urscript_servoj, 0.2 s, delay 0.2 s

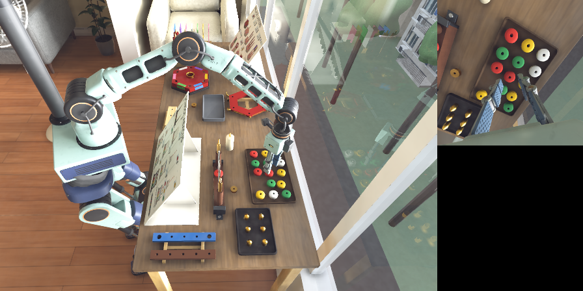R joints 8 62 -29 68 31 58 -154, 601 -252 68, -1 0 -100, 92 40 0, 42. Torso joints 375. Base. Camera 140 -758 921, 27 60 -75, 92 -39 2
servoj([0.1418, 1.0834, -0.5118, 1.1892, 0.5372, 1.0061, -2.6901])
rq_move(178)
set_torso([0.375])
set_base([0.000, 0.000, 0.0000])

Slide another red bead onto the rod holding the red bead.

servoj([0.1439, 1.0878, -0.5084, 1.1897, 0.5378, 0.9997, -2.6907])
rq_move(179)
